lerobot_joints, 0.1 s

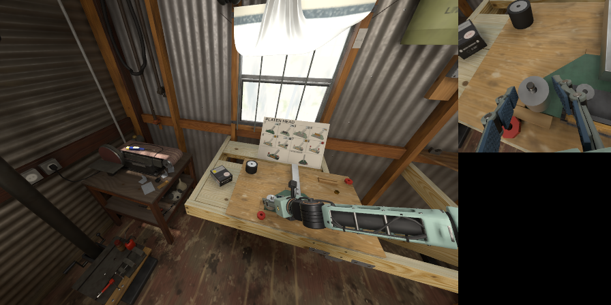R joints 40 62 70 135 -142 35 -93, 493 248 85, 52 50 -69, 70 -72 1, 64. Torso joints 413. Base. Camera -5 181 689, 69 43 -58, 53 -85 0
{"j1.pos": 40.3, "j2.pos": 62.4, "j3.pos": 69.6, "j4.pos": 134.8, "j5.pos": -141.8, "j6.pos": 35.3, "j7.pos": -93.2, "grip.pos": 47, "t1.pos": 412.8, "forward.pos": 0.0, "left.pos": 0.0, "turn_left.pos": 0.0}

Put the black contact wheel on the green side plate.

{"j1.pos": 40.3, "j2.pos": 58.8, "j3.pos": 71.0, "j4.pos": 134.6, "j5.pos": -138.1, "j6.pos": 33.5, "j7.pos": -93.3, "grip.pos": 47, "t1.pos": 412.9, "forward.pos": 0.1, "left.pos": 0.0, "turn_left.pos": 0.0}
